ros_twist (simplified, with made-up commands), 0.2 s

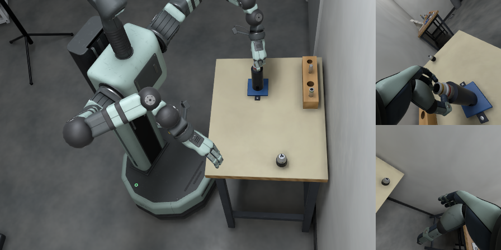R 497 -200 396, 0 0 -100, 100 0 0, 81, tips 13 -10 103, 18 89 104, 3 90 105, -11 90 102. L 400 338 166, 0 -1 -100, -59 81 -1, 22, tips 13 -15 91, 14 -62 91, 5 -36 57, -8 -35 50. Base. Camera 941 -670 1611, -38 37 -84, 85 50 -16

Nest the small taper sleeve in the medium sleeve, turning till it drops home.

right_twist: {linear: {x: 0.000, y: 0.000, z: 0.000}, angular: {x: 0.00, y: 0.00, z: 0.00}}
right_gripper: {position: 0.081}
right_thumb: {thumb_x: 0.000, thumb_y: 0.000, thumb_z: 0.000}
right_index: {index_x: 0.000, index_y: 0.000, index_z: 0.000}
right_middle: {middle_x: 0.000, middle_y: 0.000, middle_z: 0.000}
right_ring: {ring_x: 0.000, ring_y: 0.000, ring_z: 0.000}
left_twist: {linear: {x: 0.001, y: 0.003, z: 0.030}, angular: {x: 0.00, y: 0.00, z: 0.00}}
left_gripper: {position: 0.020}
left_thumb: {thumb_x: 0.003, thumb_y: -0.007, thumb_z: -0.005}
left_index: {index_x: 0.000, index_y: 0.000, index_z: 0.000}
left_middle: {middle_x: 0.000, middle_y: 0.000, middle_z: 0.015}
left_ring: {ring_x: 0.000, ring_y: 0.004, ring_z: 0.014}
cmd_vel: {linear: {x: 0.000, y: 0.000}, angular: {z: 0.00}}
